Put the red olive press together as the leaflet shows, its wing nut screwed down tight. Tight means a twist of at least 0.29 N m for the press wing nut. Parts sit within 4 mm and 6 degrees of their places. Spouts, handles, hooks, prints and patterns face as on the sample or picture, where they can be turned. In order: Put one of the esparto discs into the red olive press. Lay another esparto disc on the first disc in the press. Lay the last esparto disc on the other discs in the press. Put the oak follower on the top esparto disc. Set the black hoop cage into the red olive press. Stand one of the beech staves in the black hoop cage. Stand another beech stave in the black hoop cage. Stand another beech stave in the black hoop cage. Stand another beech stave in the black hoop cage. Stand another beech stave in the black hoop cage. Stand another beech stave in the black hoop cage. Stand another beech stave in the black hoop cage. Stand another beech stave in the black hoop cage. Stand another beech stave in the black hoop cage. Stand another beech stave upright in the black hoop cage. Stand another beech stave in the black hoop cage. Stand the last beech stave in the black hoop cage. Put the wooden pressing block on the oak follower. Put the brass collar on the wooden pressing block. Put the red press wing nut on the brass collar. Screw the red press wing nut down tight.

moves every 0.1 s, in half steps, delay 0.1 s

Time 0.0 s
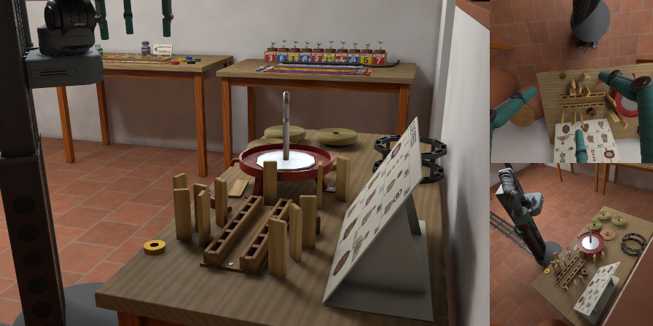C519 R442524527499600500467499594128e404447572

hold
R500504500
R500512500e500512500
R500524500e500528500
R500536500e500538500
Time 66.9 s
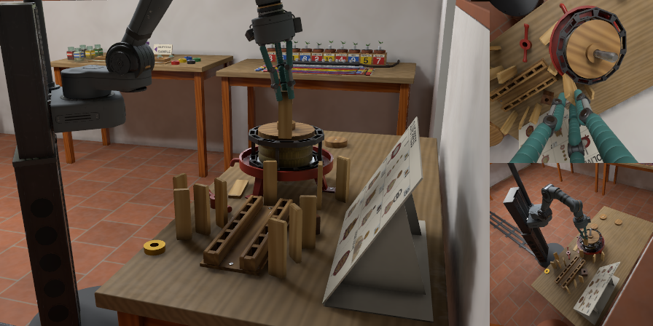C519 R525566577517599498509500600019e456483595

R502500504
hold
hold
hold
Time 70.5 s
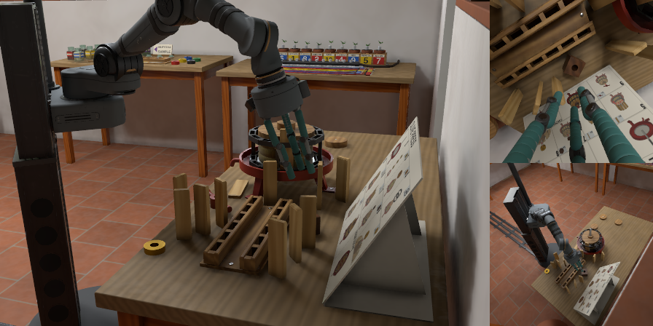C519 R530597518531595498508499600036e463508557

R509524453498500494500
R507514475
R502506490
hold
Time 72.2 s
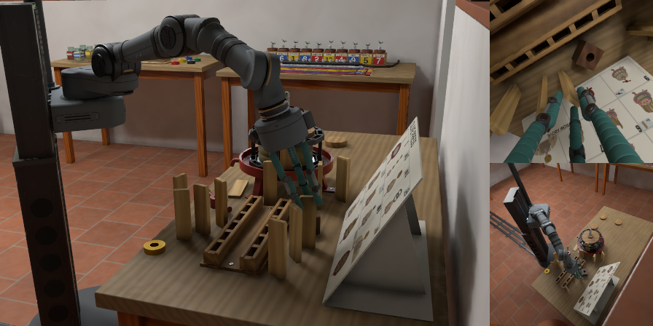C519 R533610509533594498508500600031e465525548

hold
hold
hold
hold
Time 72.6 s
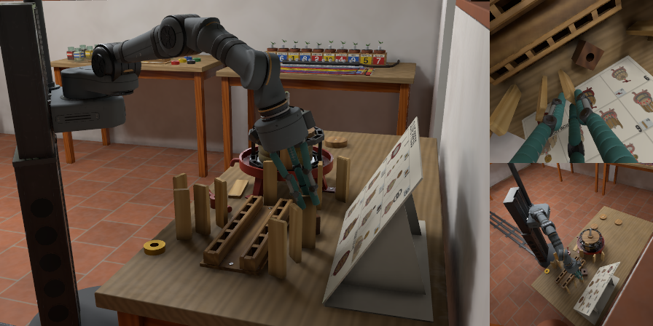C519 R533610509533594498508500600020e465524548

hold
hold
R500476504
R501448517500496500500
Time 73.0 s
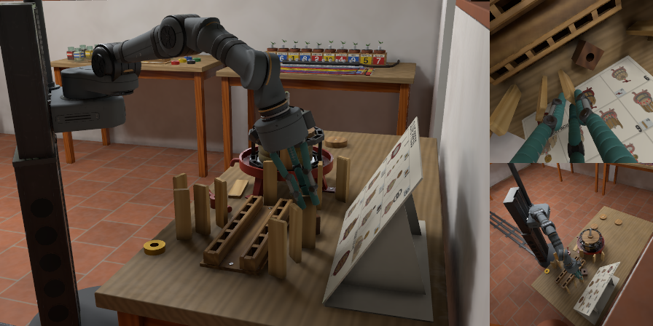C519 R533610509533594498508499600019e465524548

R504426546501490502500
R507420575501484502500
R509424594499480503500
R508432603501478502500
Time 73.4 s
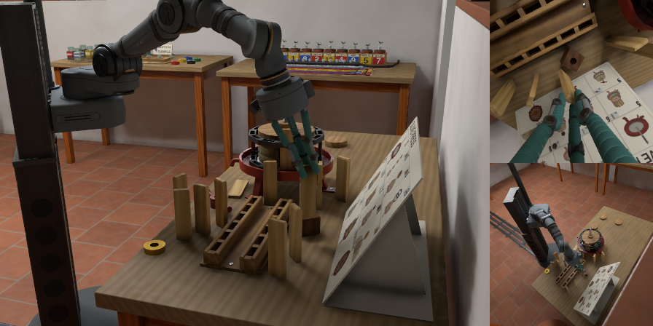C519 R534594520534594500499500600019e464512554

R510436608501476502500e491446551
R511440610501476502500
R509442611503476501500
R510444613503474501500
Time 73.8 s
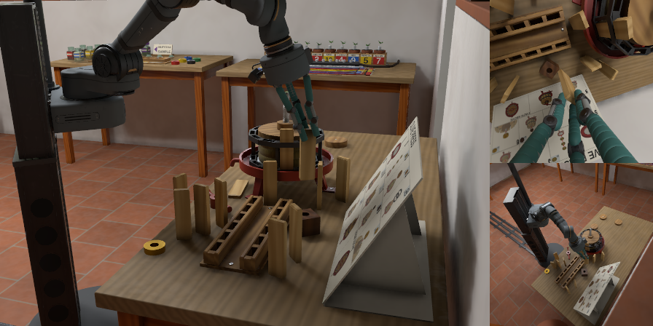C519 R536579544532594506482500598019e462499567

R511448615503474501500
R510452613503476501500
R507462605500478500500
R506474593500480500500
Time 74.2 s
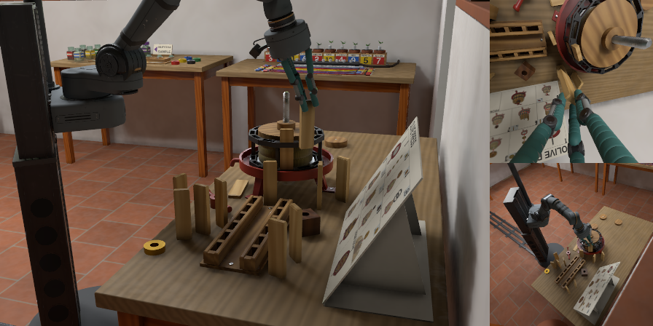C519 R538568568531594512464500593019e461492579

R504488568502484499500
R502498542502490499500
R501500519
hold
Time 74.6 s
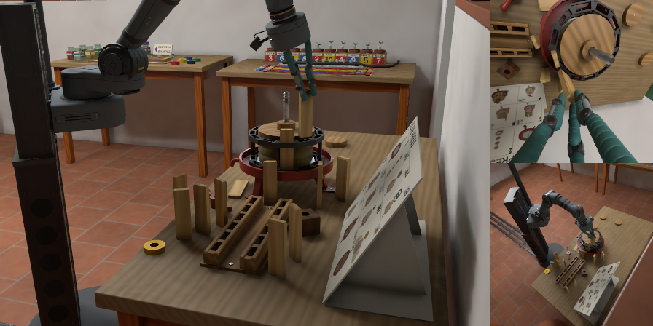C519 R539566581530594515455500589019e460489586

hold
hold
hold
hold
R497512499
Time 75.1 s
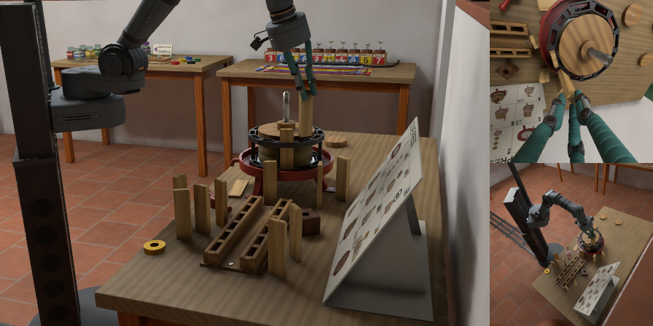C519 R539566582530594516455500589019e460489587

R497524499
R497534499
R499542498
R500562500
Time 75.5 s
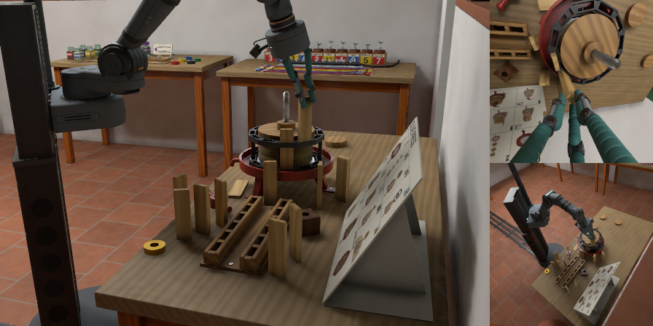C519 R538572581530594515455500589019e461489586

R500576500
R500568500
R500550500
R498538501
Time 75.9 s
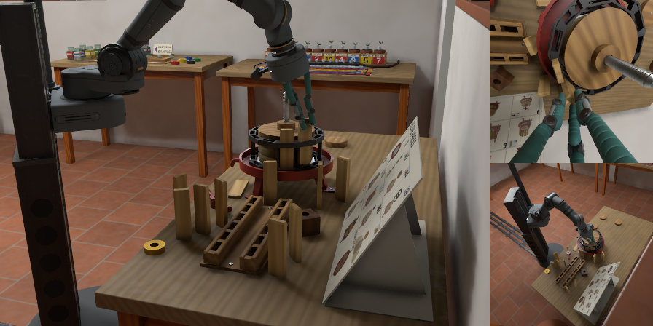C519 R538586581530594516455499589019e464492585

R500528500
R500514500
R500502500
hold
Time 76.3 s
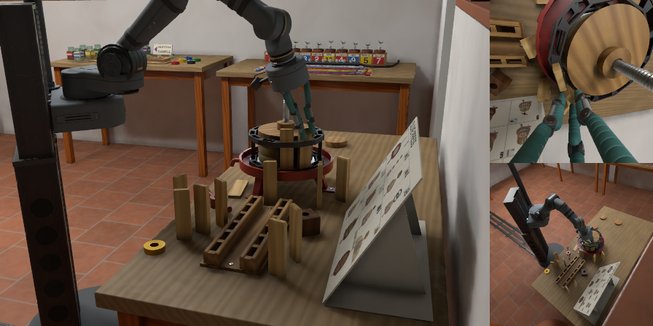C519 R538591581530594516455500589019e466494584

hold
R500502500500500500510
R500502500500500500509
hold
R500500500
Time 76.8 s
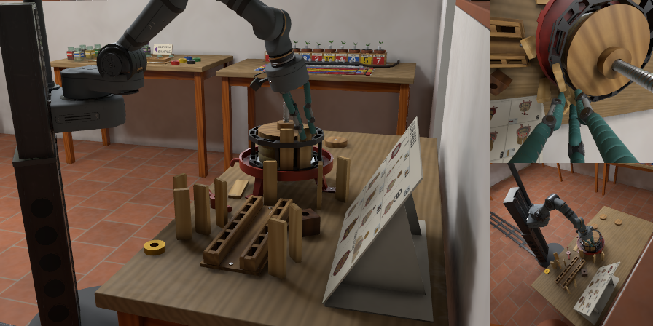C519 R538592581530594515455500589024e466494584

R497488499
R495470498
R502462484498502501529
R515466463494504500500
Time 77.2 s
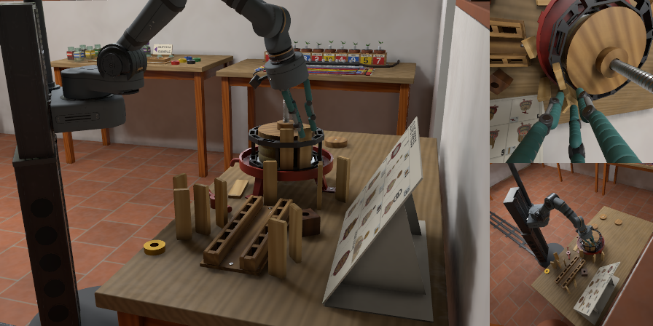C519 R538589581530594515455500589028e464493585

R530496447490508502500
R539536438486514502500
R541562446483514501500
R534574462485512500500
